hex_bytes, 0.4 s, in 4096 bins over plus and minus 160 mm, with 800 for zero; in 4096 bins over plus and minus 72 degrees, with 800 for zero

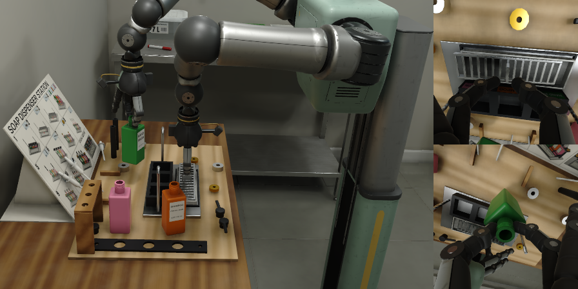R -204 552 1287, -1 100 0, -49 0 87, 17, tips 0 -19 144, 23 88 140, 0 16 146, -23 89 140. L -47 678 1266, 0 100 9, 4 9 -99, 15, tips 0 17 145, 23 -103 129, 0 -16 147, -23 -102 129. Base. Camera 764, 3 43 90, 100 -6 0

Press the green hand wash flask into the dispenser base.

800800800800800800FB58008008008008008008008008008008008007FB81992D7FE7F4802F698007B2801800800800800843801800800800800800800
